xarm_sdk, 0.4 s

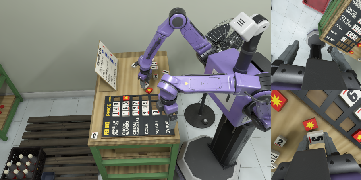R 402 -403 81, 1 -1 -100, 88 47 0, 43. L 500 100 404, 0 0 -100, 0 -100 0, 94. Base. Camera 801 624 1262, -20 -63 -75, -93 35 -5
right.set_servo_cartesian([401.6, -402.7, 80.6, 179.8, 0.8, 118.3])
right.set_gripper_position(387)
left.set_servo_cartesian([499.9, 100.2, 403.8, -180.0, 0.0, 0.0])
left.set_gripper_position(850)
base.move(0.0, 0.0, 0.0)

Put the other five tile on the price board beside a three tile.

right.set_servo_cartesian([404.2, -263.9, 83.1, 179.7, 0.1, 81.1])
right.set_gripper_position(296)
left.set_servo_cartesian([500.1, 100.1, 403.7, -180.0, 0.0, 0.0])
